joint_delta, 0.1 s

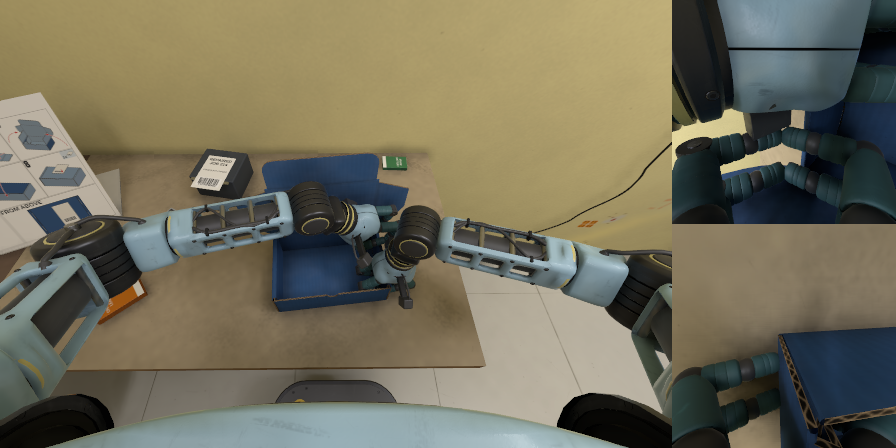R joints 50 44 -81 114 59 -76 -27, 364 -101 -1, -1 14 -99, -11 98 14, 4, tips 19 -9 106, 19 12 106, -19 11 107, -19 -9 106. L joints 57 25 -83 101 56 -42 -4, 447 -111 87, 23 -68 -70, -7 70 -71, 0, tips 19 5 109, 19 -8 109, -19 -6 109, -19 7 109. Torso joints 674. Base. Head 0 56. Camera 125 -1 602, 56 0 -83, 0 -100 0

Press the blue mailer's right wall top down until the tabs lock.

R498500499498497504498496t500503498i500494495m500491493r500507495 Lt500499499i500501499m500501499r500499499 B500500500
